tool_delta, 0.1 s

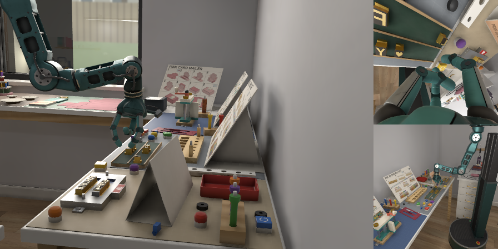R -183 303 1147, -10 91 -41, -16 -42 -89, 32, tips 0 30 107, 19 11 153, -18 10 153. Base. Camera 372, 1 20 98, 100 -4 0

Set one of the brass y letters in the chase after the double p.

R490439471501503497499t500500499i500500501m500500500 B500500500
